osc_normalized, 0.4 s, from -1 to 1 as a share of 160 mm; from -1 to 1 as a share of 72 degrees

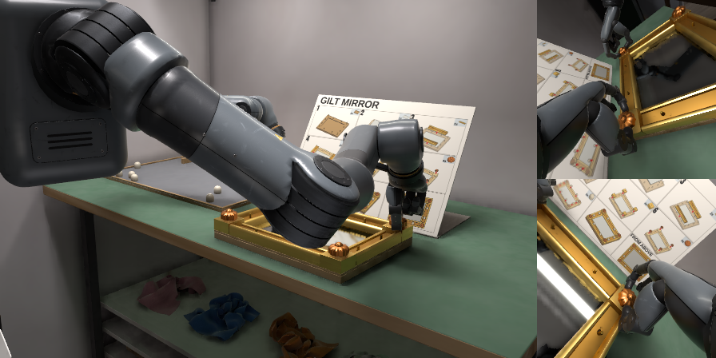R 655 -168 43, 1 2 -100, 88 47 2, 14, tips 14 26 107, 26 68 109, 6 45 63, -13 42 57. L 587 101 48, 0 -2 -100, -51 86 -1, 16, tips 17 -24 108, 26 -69 109, 6 -45 63, -14 -42 57. Base. Camera -112 -860 393, 53 81 -25, 84 -55 1

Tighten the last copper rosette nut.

[-0.008, 0.012, -0.006, 0.000, 0.002, 0.005, 0.99, 0.000, 0.000, 0.000, 0.000, 0.000, 0.000, 0.000, 0.000, 0.000, 0.000, 0.000, 0.000, -0.008, -0.003, 0.003, -0.002, 0.000, 0.008, 0.97, 0.000, 0.000, 0.000, 0.000, 0.000, 0.000, 0.000, 0.000, 0.000, 0.000, 0.000, 0.000, 0.000, 0.000, 0.000]
